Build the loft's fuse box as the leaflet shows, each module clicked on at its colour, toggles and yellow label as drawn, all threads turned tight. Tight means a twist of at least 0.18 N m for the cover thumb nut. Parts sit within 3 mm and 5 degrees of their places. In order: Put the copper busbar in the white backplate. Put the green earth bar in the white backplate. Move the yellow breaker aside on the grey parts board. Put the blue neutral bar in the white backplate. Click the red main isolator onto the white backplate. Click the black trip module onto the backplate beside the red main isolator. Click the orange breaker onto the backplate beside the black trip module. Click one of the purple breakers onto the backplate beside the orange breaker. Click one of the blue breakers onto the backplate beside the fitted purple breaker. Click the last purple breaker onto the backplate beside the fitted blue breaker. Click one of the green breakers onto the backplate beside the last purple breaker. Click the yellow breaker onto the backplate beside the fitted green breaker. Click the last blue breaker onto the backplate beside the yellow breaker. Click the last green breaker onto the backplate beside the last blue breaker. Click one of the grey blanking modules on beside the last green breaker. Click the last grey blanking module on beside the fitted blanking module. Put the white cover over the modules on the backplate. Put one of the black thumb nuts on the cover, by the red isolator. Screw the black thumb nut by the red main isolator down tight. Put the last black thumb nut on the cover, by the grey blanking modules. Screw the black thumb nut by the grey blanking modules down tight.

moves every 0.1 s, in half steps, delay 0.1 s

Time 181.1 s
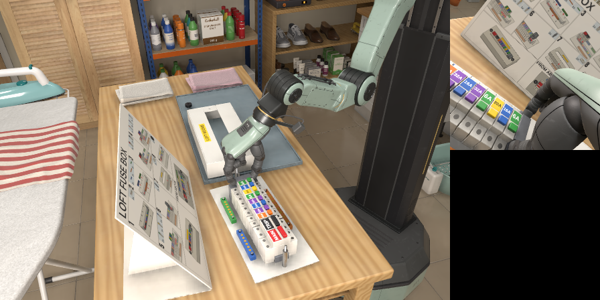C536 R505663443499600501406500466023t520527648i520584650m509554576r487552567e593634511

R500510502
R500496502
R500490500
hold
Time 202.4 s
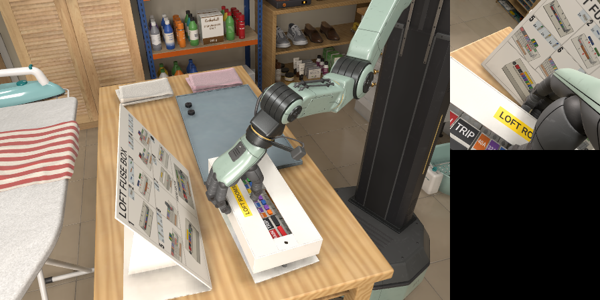C536 R502656414506599511406509466052t520520649i527590650m505591650r483590645e581614486

hold
hold
R500498502
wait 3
R498496500504500498500
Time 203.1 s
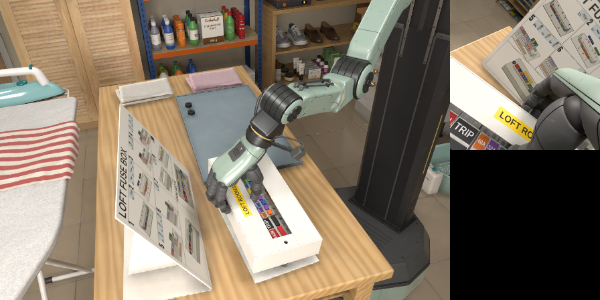C536 R502656414506599511406509466052t520520649i527590650m505591650r483590645e581614486

R498496498508498496500
R498494496508498496500
R498494498506498496500
hold
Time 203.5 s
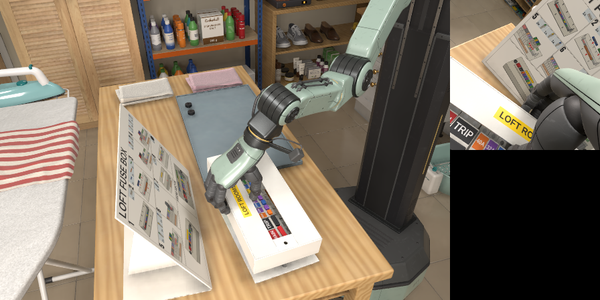C536 R501656414507599515407512466052t520520649i527590650m505591650r483590645e579612484

hold
hold
R500500500
R500506498
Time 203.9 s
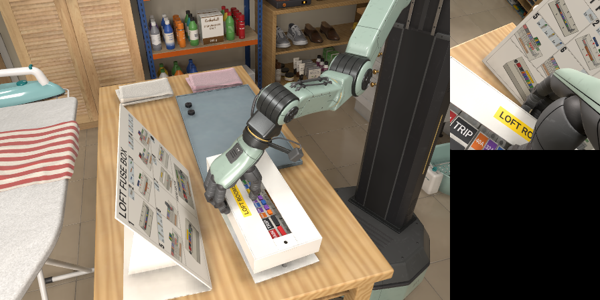C536 R501656414508598516407513465052t520520649i527590650m505591650r483590645e579611484

R500506498
R500504500502500500500t499524495m501493499
R502506500504500500500
R502506500506500500500
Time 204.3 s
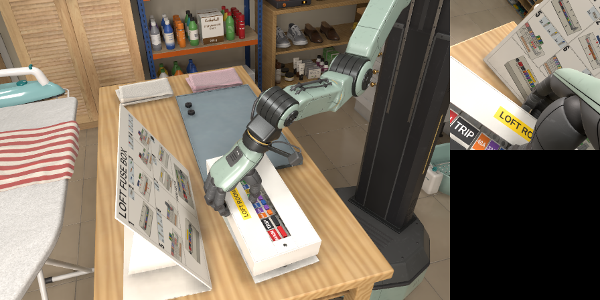C536 R501658414507598516407513465052t519520649i527590650m506591650r483590645e579611484

hold
hold
hold
R502498500502500502500
R504498498506500504500
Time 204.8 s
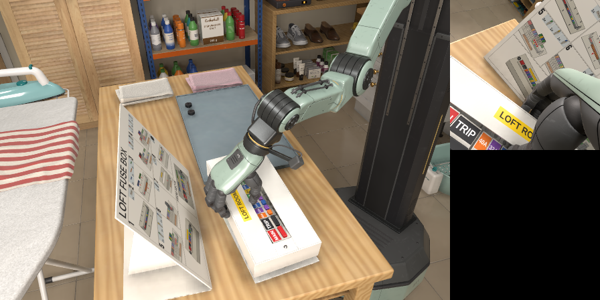C536 R501659414507598518407513466052t519520649i527590650m506591650r483590645e579610483

hold
Rt499522496i500488498
Rt499518497i500490499m500495499r501498500
R500498502t499513498i500493499m500496499
